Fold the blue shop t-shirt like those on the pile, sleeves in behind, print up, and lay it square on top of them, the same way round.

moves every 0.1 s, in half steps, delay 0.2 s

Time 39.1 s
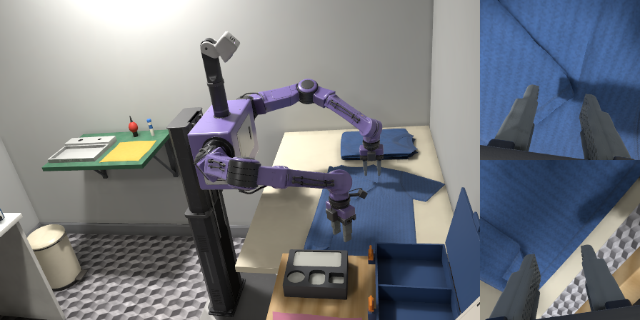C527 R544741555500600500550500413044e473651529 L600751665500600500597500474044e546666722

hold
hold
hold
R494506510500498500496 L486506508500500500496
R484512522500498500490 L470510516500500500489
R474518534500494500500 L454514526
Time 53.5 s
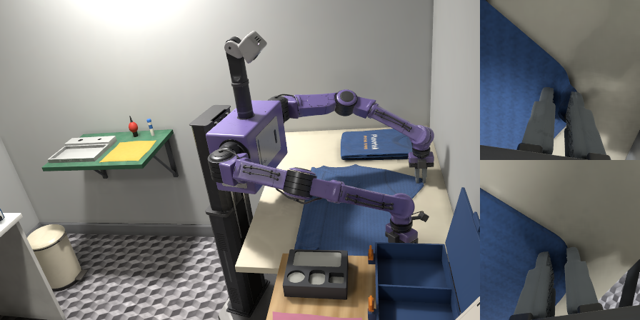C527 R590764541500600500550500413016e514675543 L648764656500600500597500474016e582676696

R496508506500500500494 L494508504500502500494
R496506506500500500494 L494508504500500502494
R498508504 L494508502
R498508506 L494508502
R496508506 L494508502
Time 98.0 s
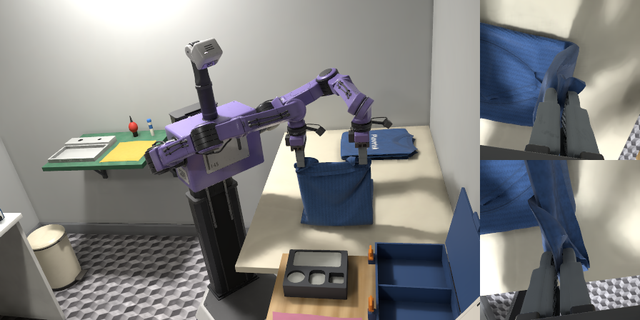C527 R522698613500600500477500403009e445640578 L576698601500600500476500403008e566646684

R486500478500508500500 L484500462498508500500 B500500520
R486500476500508500500 L482498460498508500500 B500500520
R484500476500510502500 L480500458500508500500 B500500521
R482498472500510502500 L480500456500510500500 B500500522
R482500472500510500500 L480498454500510500500 B500500523
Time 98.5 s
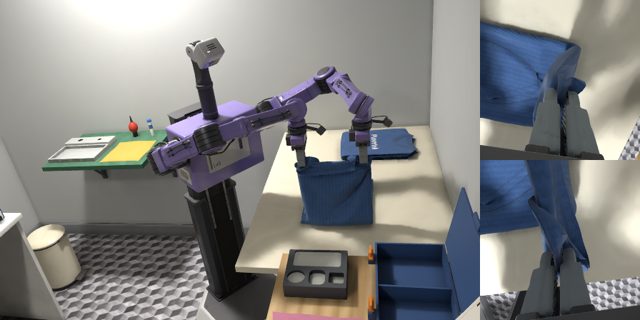C527 R522698614501600500478500402009e448640575 L577698603500600500477500403008e564644686

R484500470500510500500 L478500452498510500500 B500500523
R482500470500510500500 L478498450498510500500 B500500523
R482498468500510500500 L478500448500510500500 B500500524
R480498466500510500500 L476500446500510500500 B500500525
R480500466500510500500 L476500446500510500500 B500500525
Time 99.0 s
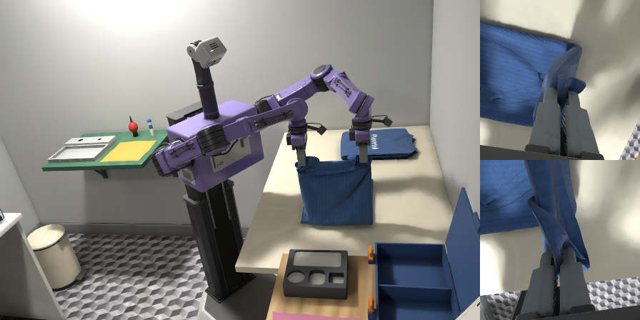C527 R523698615500600500478500402009e451639571 L577698604500600500478500403008e561642686

R480500466500510500500 L476500446498510500500e494500452 B500500525
R480500466500512500500 L476498444498512500500e494504450 B500500526
R480500466500512500500 L476498444498512500500e494504450 B500500526
R480500466500512502500 L476498444500512498500e492502448 B500500526
R480498466500510502500 L474500442500512498500 B500500525
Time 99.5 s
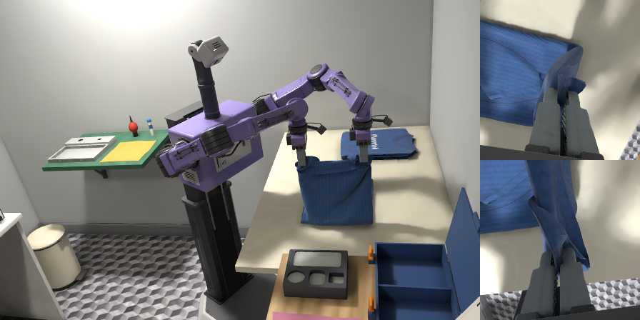C527 R523698615501600500479500402009e455639566 L578698605499600500478500402008e557641686

R480498464500512500500 L474500442500512500500 B500500526
R478500464500512500500 L474500442500512500500 B500500525
R480500464500512500500 L476500442498510500500 B500500525
R480500466500510500500 L474500442498512500500 B500500524
R480500466500510500500 L476498444498510500500 B500500525
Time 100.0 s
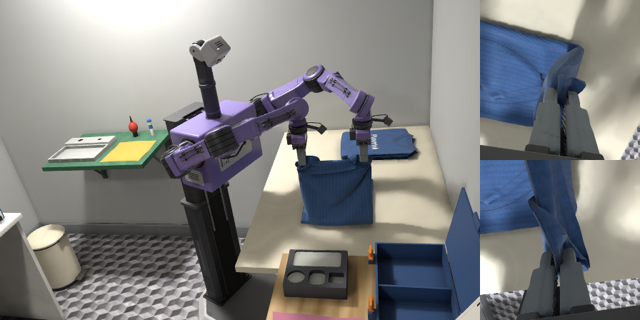C527 R523698616500600500479500402009e459639562 L578698605500600501478501402008e553641685

R480500466500512500500 L476500446500512500500 B500500524
R480500466500512502500 L476500446500510500500 B500500523
R482498466500510502500 L476500446500510500500 B500500522
R482498468500510500500 L476500446500510500500 B500500522
R482500470500510500500 L478500448500512498500 B500500521
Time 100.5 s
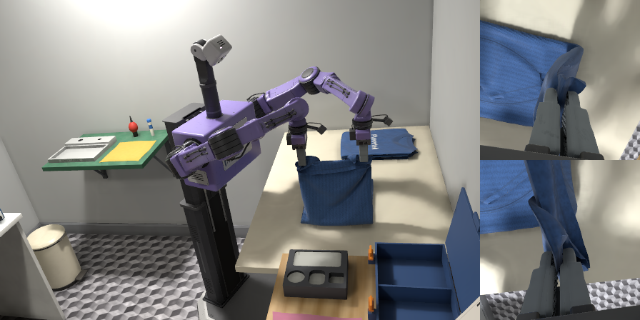C527 R523698616500600500479500402009e462639558 L578698605499600500478500402008e548642683

R482500470500510500500 L480498450500510498500 B500500520
R482500470500510500500 L480498452498510500500e488512456 B500500519
R484498472500510500500 L480500454498510500500e490514458 B500500518
R484500474500508500500 L480500456500508500500e488516460 B500500517
R486500474500508500500 L482500458500508500500 B500500516
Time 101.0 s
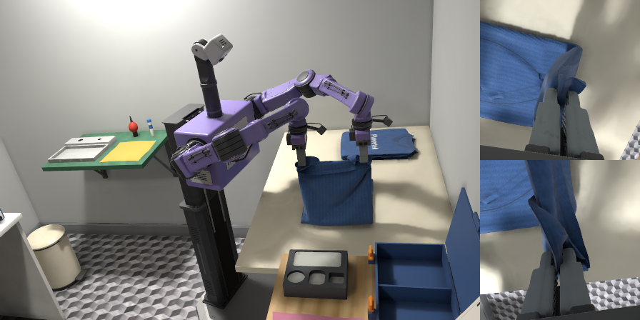C527 R523698615500600500479500402009e465639554 L577698604500600501478501402008e543644680

R486500476500508500500 L482500462500508500500 B500500515
R486500476500508500500 L484500464500508500500 B500500513
R488500478500508500500 L484500466500508498500 B500500512
R488500480498506500500 L486500468500506500500 B500500511
R490498482500506500500 L488500470500506500500 B500500510
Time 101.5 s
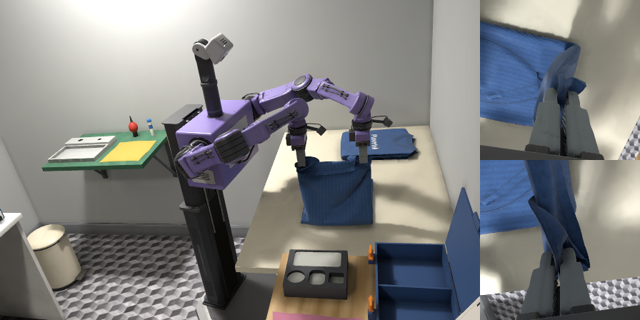C527 R522698614500600500478500403009e466639552 L577698603500600500477500403008e539647677

R490498486 L488500474 B500500508
R492500488500504500500 L490498478500504498500 B500500507
R492500488500504500500 L490498480498504498500 B500500506
R494500490 L492500484 B500500504
R494500492500504500500 L494500486500504500500 B500500502
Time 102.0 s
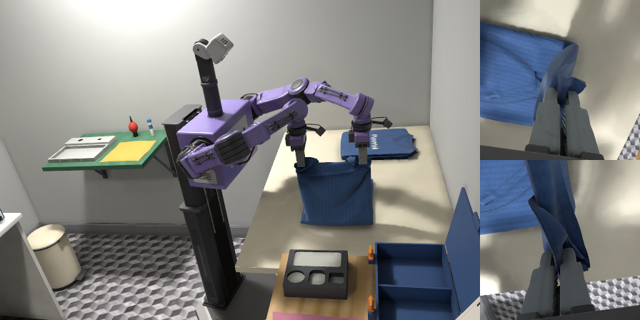C527 R522698613501600500477500403009e467639550 L576698601500600501476501403008e536649674

R496500494 L496500488
R496500494 L496500490
L496500494
R498498498 L496500496
hold
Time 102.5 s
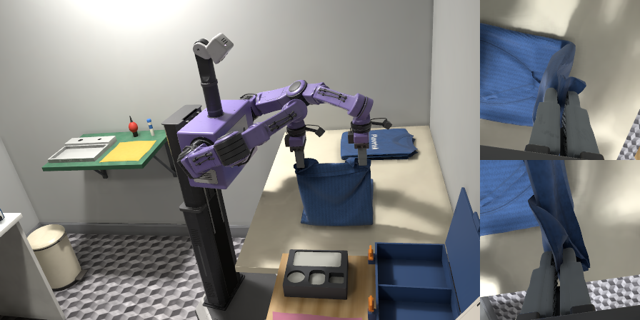C527 R521699612501600500475500403009e466640548 L575698599500600500475500403008e534650671

hold
hold
hold
hold
hold
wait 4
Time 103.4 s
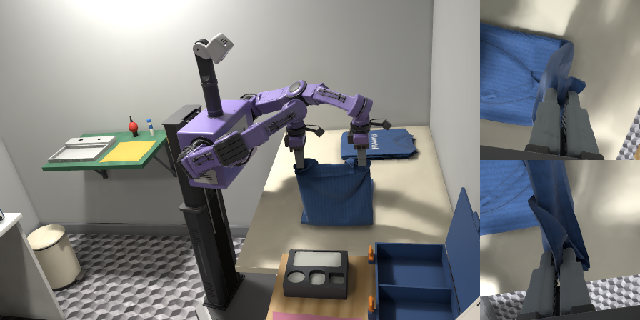C527 R521698612500600500475500403009e466640548 L575698598500600500474500403008e533650671

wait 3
R502502514500502500500 L502502514
R506504530 L506504530
R510508548500502502500 L512508546498502500500
R514512558 L516512556
R516516564 L518516564
R518520566 L516520568
R518526570 L518526572
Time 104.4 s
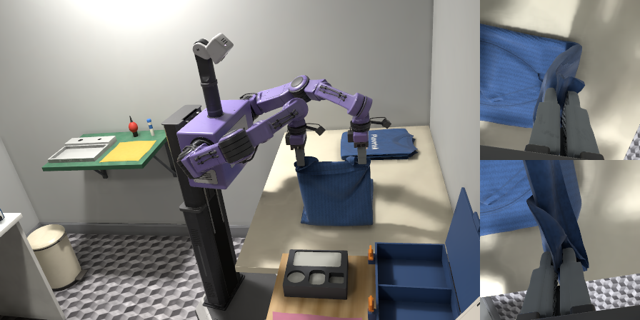C527 R522700619500600500474500403009e471640553 L576700605501600500474500404008e538647680

R518532576 L518530576
R518540580 L520538580e524510576
R520544582 L522544582
R520552582 L522552580
R520556580 L522556578
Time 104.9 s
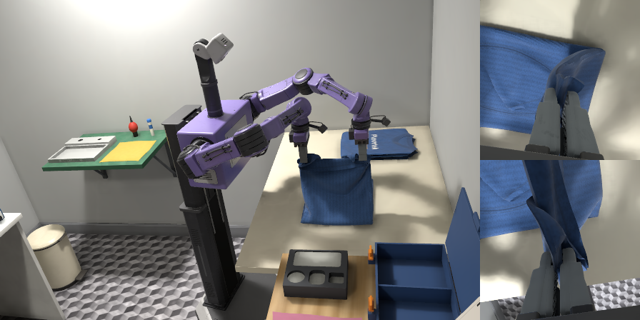C527 R527706635499600500474499403009e482642565 L581706621501600500473500404008e544645697

R518564576 L518562576
R518568572 L518568574
R516572568 L518572568e508532554
R516574564 L518576564e508538548
R514578558 L516576558e506538542
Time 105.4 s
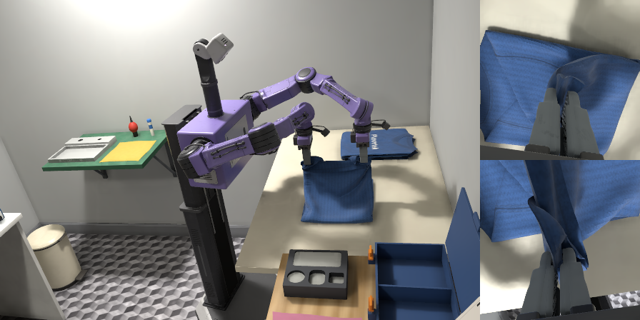C527 R531719652499600500474499403009e492650580 L586719639500600500473500404008e547650712

R512580552 L514578552e504536534
R510580544 L512576546e504536526
R510578538 L510576538e504538520
R508574532 L508572532
R506570526 L506570526
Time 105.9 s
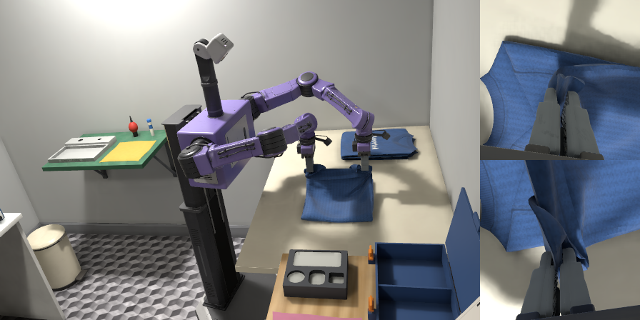C527 R535736665499600500474499403009e497661593 L590737652500600500474500404008e548658721

R504566520 L504564520
R504560514 L504560514
R504552510 L504550510
R502542506 L502542508
R500526504 L500526504
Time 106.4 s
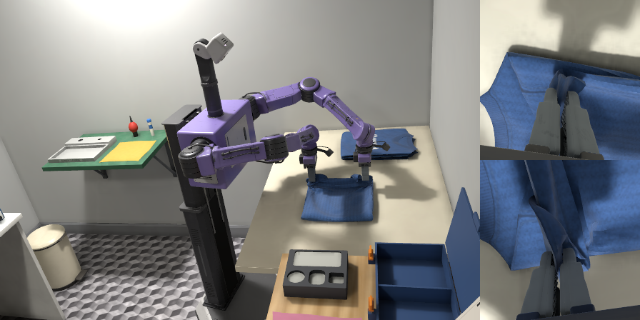C527 R536752671499600500474500403009e498671601 L591752657500600500473500404008e549665723

hold
hold
hold
R500502498
hold
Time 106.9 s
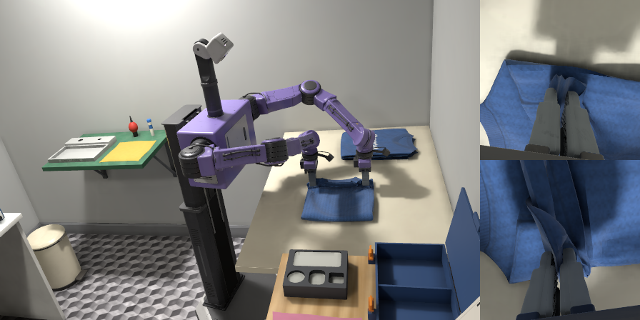C527 R536758672500600500474500403009e498674603 L591758658500600500473500404008e549668722

R500504498 L500502500500498500500
R500508498 L500506498500498500510
R500508498504500498510 L500508498502498500500
R500506498508500496509 L502506500506500500497
R500502500512500496500 L502502500508500498500
R500502500514500496508 L500500500510500498508
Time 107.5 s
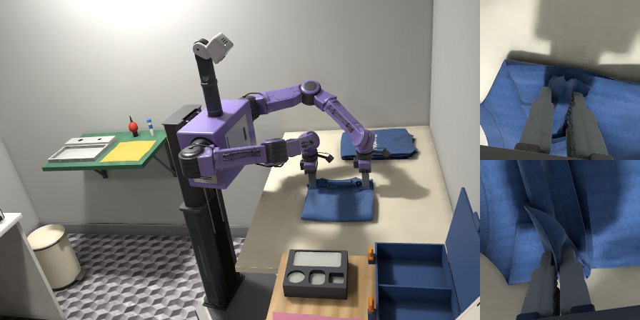C527 R536759672500600501474501403019e498675603 L591759658500600500474500403018e549668722

R500500502516500496500 L500500502510500498500
R500500502516500498500 L500500502510500498500
R502500508514500498500 L502500508508500498500
R506502518510500498500 L504500518506500498500
R508502528510500498500 L506502528506500498500
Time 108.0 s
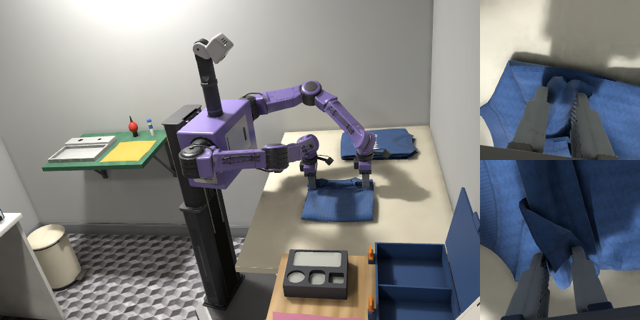C527 R537759672503599512474513404026e498677596 L591759659502600508474508404026e550667718

R508502532510500498500 L508502534e498504520
R510500532510500498500 L508502534504500500500
R510500532508500496500 L508502534504500500500
R510500534508500496500 L506502532506500500500
R508502534510500496500 L506502534506500498500
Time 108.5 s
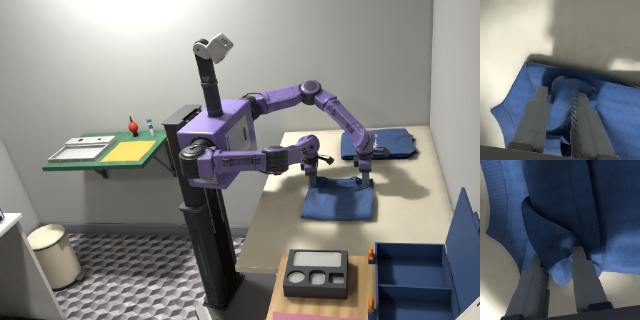C527 R538759678505598520474520405026e498680597 L593759665503599511475511404026e549667721

R510502532510500498500 L506502534
R508502532510500498500 L508500532504500498500
R508502532510500498500 L508500532504500500500
R510502532510500496505 L508500534506500500506
R508492524 L506494526
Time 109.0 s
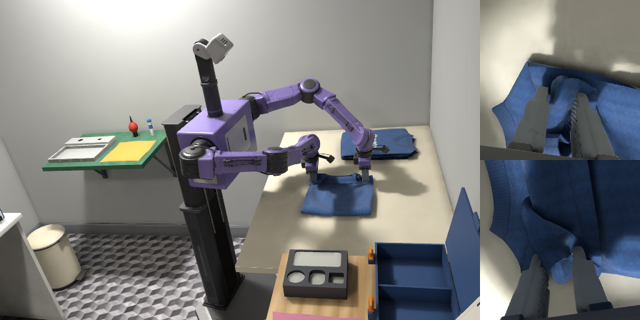C527 R540759686507596526475527407026e498682600 L595759672504599514475515404026e549667724

R504478510502500500509 L502478510500500500511
R502462496498500500500 L498462498496500500500
R500448486496500502508 L496446490494500500508e494482520
R498440482494500502500 L494438488492500502500
R498436482494500502506 L494436486492500502506
